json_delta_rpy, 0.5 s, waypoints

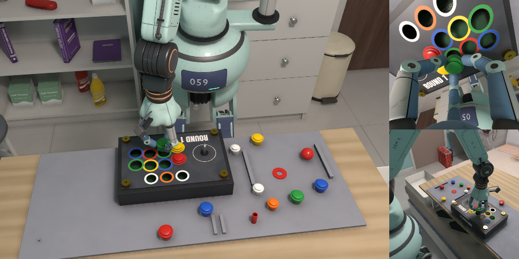R 385 -128 881, 0 0 -100, -85 -53 0, 28, tips 0 -23 146, 19 11 146, -19 11 146. Base. Camera 1059 -87 1583, -71 4 -70, 5 100 1

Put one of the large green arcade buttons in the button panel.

{"arm": {"position": {"x": 0.0, "y": 1.1, "z": -10.2}, "rotation": {"roll": -0.7, "pitch": -1.6, "yaw": 0.0}, "grip": 0.10, "thumb": {"thumb_x": 0.0, "thumb_y": 8.9, "thumb_z": -3.3}, "index": {"index_x": -10.9, "index_y": -6.8, "index_z": -4.9}, "middle": {"middle_x": 9.8, "middle_y": -5.7, "middle_z": -4.7}}}
